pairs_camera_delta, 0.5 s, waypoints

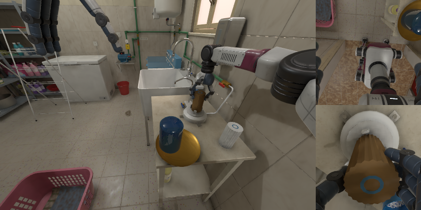R 249 -52 623, 0 82 58, -82 -34 47, 51, tips 0 -32 144, 23 30 146, 0 37 147, -23 28 146. L -170 -135 238, 0 81 58, 100 -5 7, 126, tips 0 76 145, 23 -74 147, 0 -74 147, -23 -74 147. Camera 1275, 0 -81 -58

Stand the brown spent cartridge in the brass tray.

R: position x=-10 y=-27 z=-53 rotation rx=+0.1 ry=+3.1 rz=+2.2 grip=-15 thumb thumb_x=+0 thumb_y=+22 thumb_z=-7 index index_x=+0 index_y=-11 index_z=-2 middle middle_x=+0 middle_y=-21 middle_z=-4 ring ring_x=+0 ring_y=-9 ring_z=-2 | L: position x=+0 y=+0 z=+0
